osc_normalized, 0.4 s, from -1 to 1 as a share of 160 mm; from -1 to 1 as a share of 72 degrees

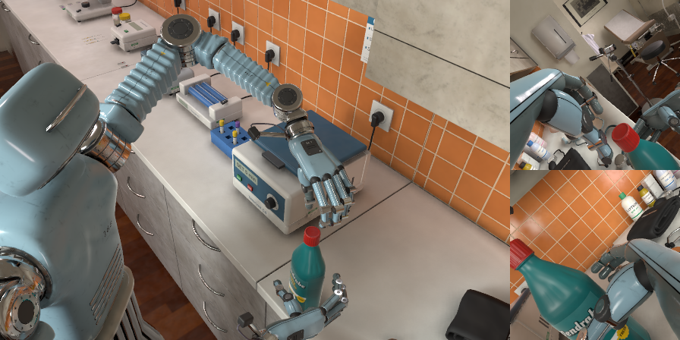R 513 95 138, -21 97 -12, 98 22 0, 108, tips 16 23 126, 25 155 127, 7 155 127, -11 156 122, -28 156 103. L 517 159 307, 11 -18 -98, -49 84 -21, 56, tips 16 -53 128, 25 -125 127, 6 -125 127, -11 -126 122, -27 -129 106. Camera 470 -483 972, -10 75 -66, 99 14 0

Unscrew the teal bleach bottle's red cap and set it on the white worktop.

[-0.052, 0.252, -0.046, 0.007, 0.002, -0.024, -0.96, 0.000, 0.031, 0.000, 0.000, -0.031, 0.000, 0.000, -0.031, 0.000, 0.000, -0.031, 0.000, 0.000, -0.019, 0.013, -0.009, -0.017, 0.034, 0.000, 0.000, 0.000, -0.03, 0.000, 0.000, 0.000, 0.000, 0.000, 0.000, 0.000, 0.000, 0.000, 0.000, 0.000, 0.000, 0.000, 0.000, 0.000]
